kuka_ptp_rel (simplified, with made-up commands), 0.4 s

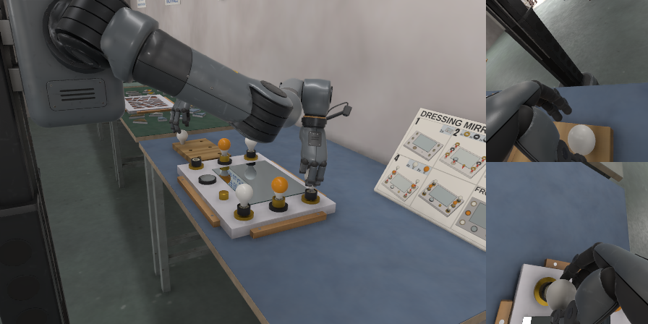R joints 54 32 -57 79 64 -102 168, 600 -116 109, 12 39 -91, -44 -80 -40, 36, tips 16 17 123, 26 71 124, 6 67 124, -14 43 56. L joints 50 79 -75 69 120 -90 -144, 431 528 101, 5 5 -100, 74 67 7, 61, tips 17 -8 123, 27 -86 124, 6 -86 124, -13 -40 67. Torso joints 739. Base. Camera 19 -869 507, 41 84 -36, 90 -44 1

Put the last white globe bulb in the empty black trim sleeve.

R: PTP_REL {A1 0.23, A2 -0.05, A3 -0.42, A4 -0.13, A5 -0.44, A6 0.22, A7 -1.02}
R: GRIP(41.4)
R: SET_thumb({thumb_x -1.7, thumb_y -11.6, thumb_z 1.1})
R: SET_index({index_x 0.1, index_y 7.0, index_z 1.1})
R: SET_middle({middle_x 0.0, middle_y 5.7, middle_z 1.1})
R: SET_ring({ring_x 0.0, ring_y -1.7, ring_z 0.7})
L: PTP_REL {A1 -1.83, A2 -3.63, A3 -0.24, A4 -4.20, A5 -0.84, A6 1.64, A7 -1.96}
L: GRIP(46.4)
L: SET_thumb({thumb_x 0.0, thumb_y -3.6, thumb_z 0.0})
L: SET_index({index_x 0.4, index_y 5.9, index_z 0.0})
L: SET_middle({middle_x 0.0, middle_y 5.4, middle_z 0.0})
SET_base({forward -0.1, left 0.0, turn_left -0.05})
